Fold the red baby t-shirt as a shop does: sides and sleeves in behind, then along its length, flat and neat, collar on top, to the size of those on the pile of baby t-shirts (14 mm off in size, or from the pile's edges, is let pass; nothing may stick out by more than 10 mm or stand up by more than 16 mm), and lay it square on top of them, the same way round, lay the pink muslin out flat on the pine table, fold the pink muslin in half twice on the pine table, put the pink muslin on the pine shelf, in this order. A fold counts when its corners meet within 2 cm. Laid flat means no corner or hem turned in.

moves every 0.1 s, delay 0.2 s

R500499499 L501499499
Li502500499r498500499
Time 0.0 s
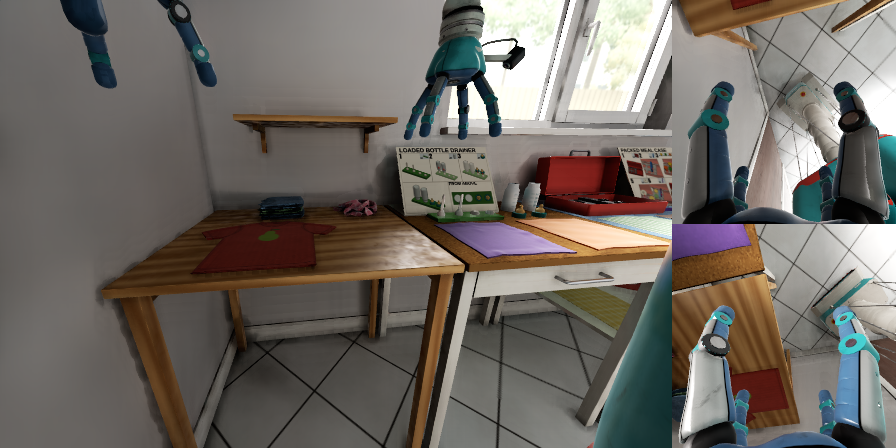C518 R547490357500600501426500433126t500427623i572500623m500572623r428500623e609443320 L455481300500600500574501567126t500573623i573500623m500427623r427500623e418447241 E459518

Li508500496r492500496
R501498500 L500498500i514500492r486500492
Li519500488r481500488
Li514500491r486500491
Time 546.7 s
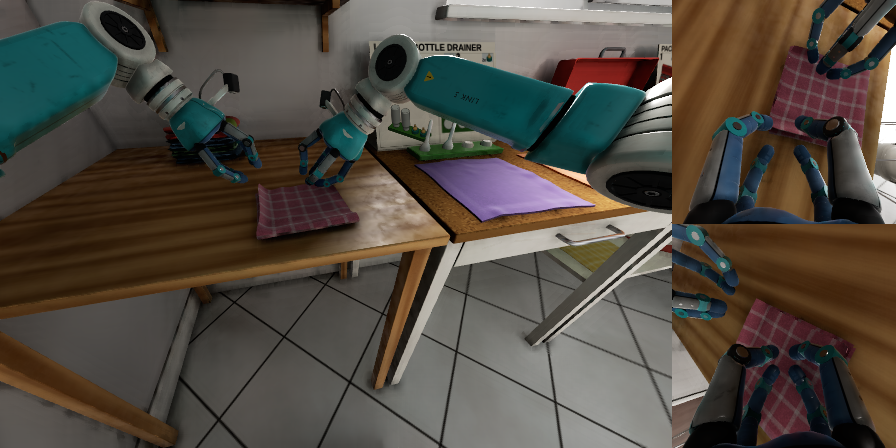C537 R488545353437578506577563493021t500483623i517500623m500517623r483500623e575514301 L458541351553583515584451476037t500525623i525500623m500475623r475500623e420510272 E489537

R500500500 L509498499506513509500
L507498499504510507500
L506498499503507504500
L503498500502504502500
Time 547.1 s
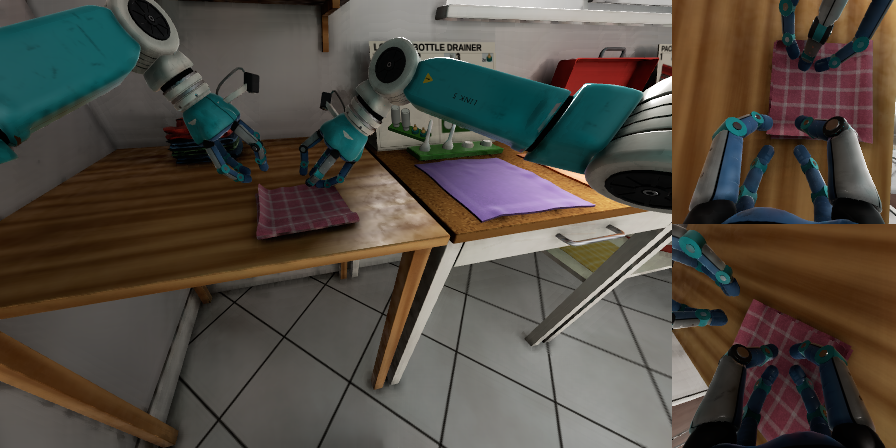C537 R488546353437578506577563493022t500482623i518500623m500518624r482500623e575513301 L461541351544589512582466455037t500525623i525500623m500475623r475500623e422507274 E489537

hold
hold
hold
R502501500 L508500500
R504504501 L516503502
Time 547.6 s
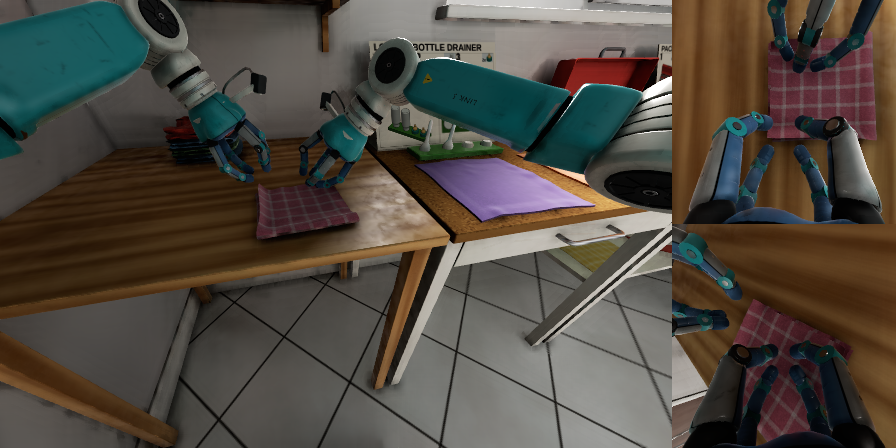C537 R488546353437578506577563493022t500482623i518500623m500518624r482500623e575513301 L462541351542590512581469450037t500525623i525500623m500475623r475500623e423506275 E489537

R505507502 L522508504
R504509502 L522513505
R501510501 L514518503
R500509500 L503520499
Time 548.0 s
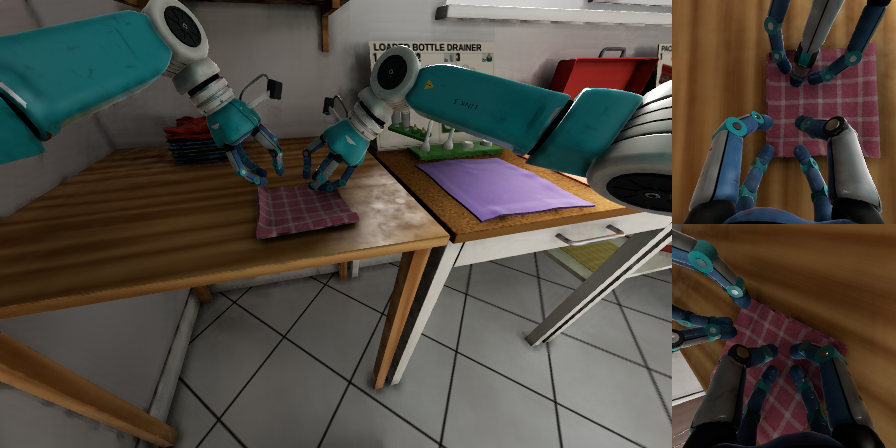C537 R490548354437578506577563493022t500482623i518500623m500518624r482500623e575514301 L469544352542590512581469450037t500525623i525500623m500475623r475500623e427505276 E489537

L489515496
L480509495
R501500499m500501500 L482505496
Rm500502500 L489504497
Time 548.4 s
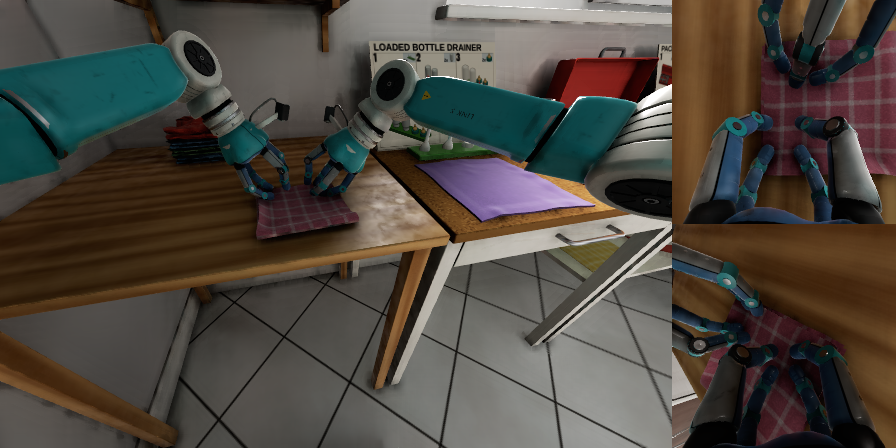C537 R490551355437578506577563493021t500482623i518500623m500517623r482500623e575515300 L468551352542590512581469450037t500525623i525500623m500475623r475500623e430506276 E489537

hold
L497501499m500497501
Rm500504501 Lm500496501
R500498499 L498499499m500495501r498500501
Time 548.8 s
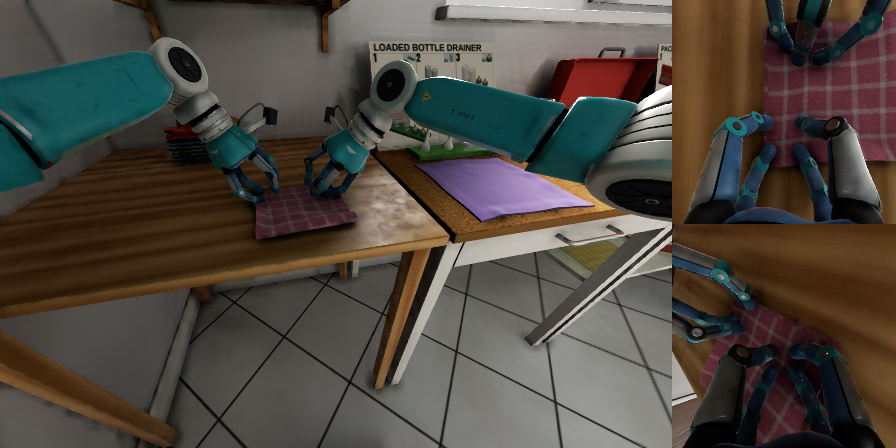C537 R490552355437578506577563493020t500482623i518500623m500516622r482500623e575515300 L464552352542590512581469450034t500525623i525500623m500478622r476500623e426508274 E489537

R500493499m500505501 L498489498
R500488499t500496500i504500500m500509501r496500500e499500501 L497478498m500494502r497500501
R499480498t500491500i509500500m500513501r492500500 L496473496m500498501r499500500
R497477497m500508500 L493475494m500501500
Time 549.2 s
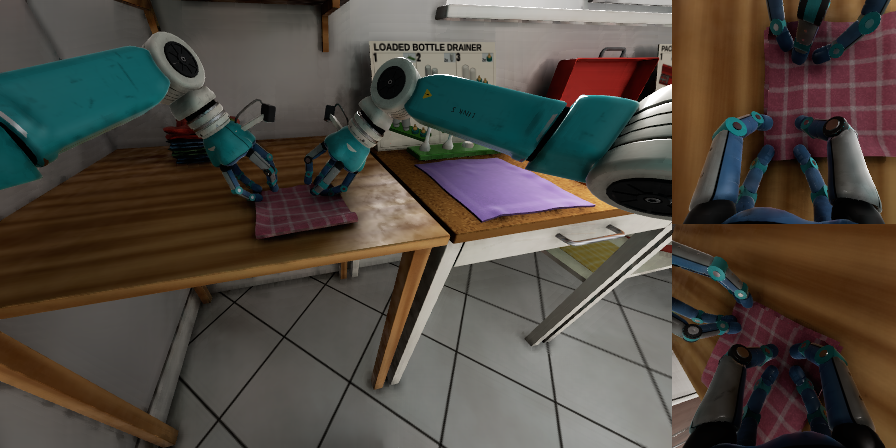C537 R490550354438578506578563493023t500482623i518500623m500519623r482500623e575515300 L464550351542590512581469450037t500525623i525500623m500474623r475500623e426508274 E489537

R496477497m500503500 L492482493
R496483497 L493488494
R498490497 L496494496
Rr499500500
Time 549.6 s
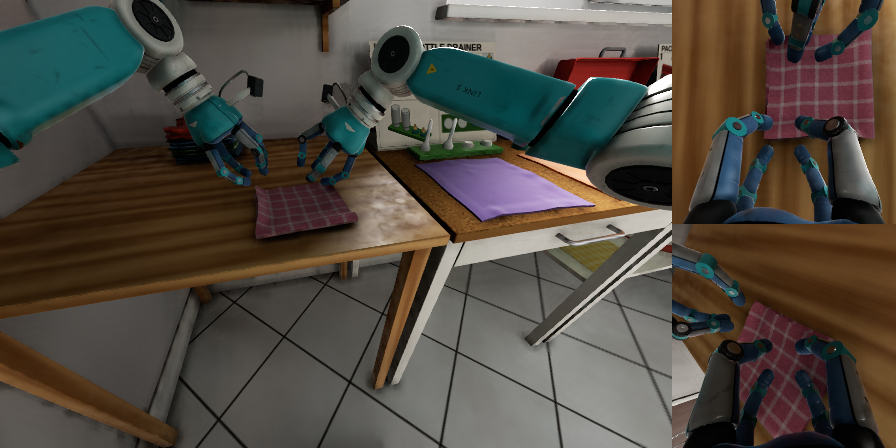C537 R489542353437578506577563493041t500473623i526500623m500527623r474500623e575513302 L461541349542590512581469450038t500525623i525500623m500474623r474500623e422508274 E489537

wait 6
L500498499
hold
hold
hold
hold
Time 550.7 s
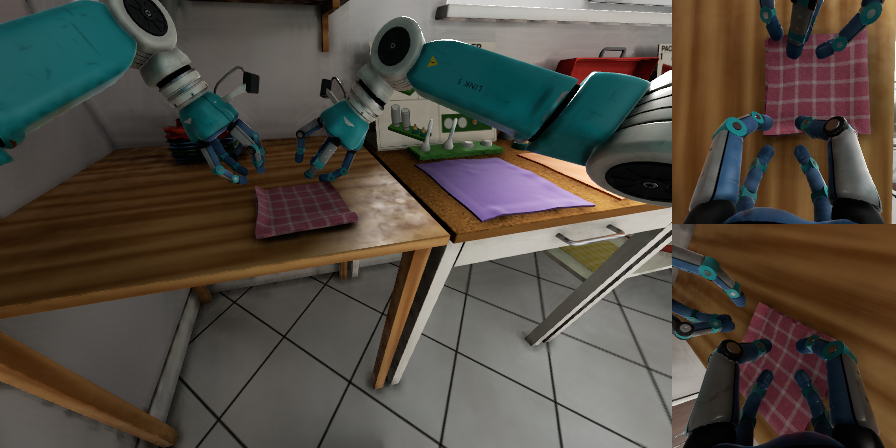C537 R489541353437578506577563493040t500473623i527500623m500527623r473500623e575512302 L460540349542590512581469450037t500525623i525500623m500474623r474500623e421508273 E489537

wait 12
R500498498501497498500t500496500i504500500m500504500r496500500 L496498496502501500500t500501500i501500500m500499500r499500500
R500497497502493496500t500488500i512500500m500512500r488500500 L491497491504503499500e485509491
R499496496503489494500t500488500i512500500m500512500r488500500 L485496487507504499500
R498496495504486492500i509500500r491500500 L483495484508505499500
R497497494505485491500 L484495482508506498500
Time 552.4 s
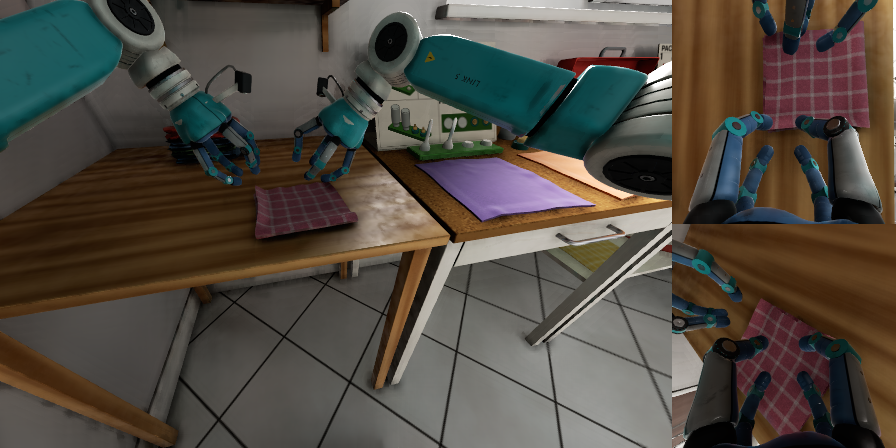C537 R488540352440580503580560499054t500466624i533500623m500533624r467500623e574511303 L457540346543589515579470447039t500526623i526500623m500474623r474500623e418510272 E489537

R497497494505484491500 L484496482508506498500
R497497494505484491500 L486496482509506499500
R497497494505485491500 L489496483509506499500
R498498494504485491500 L493497483508505498500
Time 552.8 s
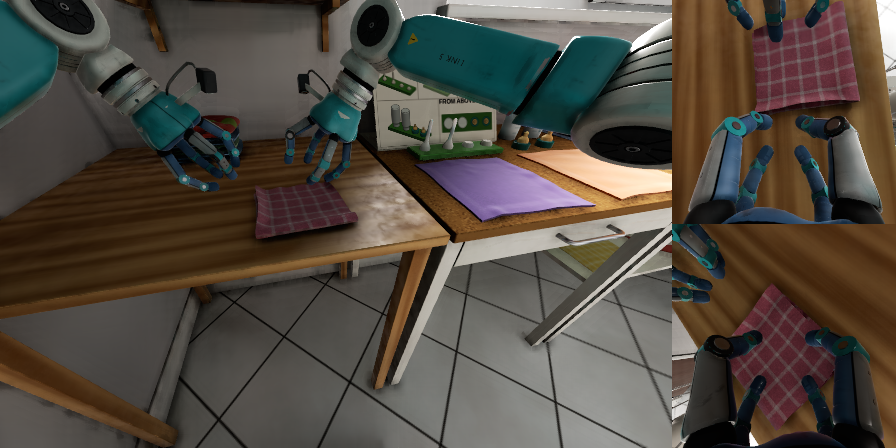C537 R488540350451587497585549522065t500460623i539500623m500539623r461500623e571505306 L451538339546586522574476437039t500526623i526500623m500473623r474500623e410517263 E489537

R498498494504485491500t500496500i504500500m500504500r496500500 L495498483508505498500
R497499494505485491500t500491500i510500500m500510500r490500500 L499498484509506500500
R496500494505484491500 L502498484510506501500
R496501494505484491500 L503499484510505501500
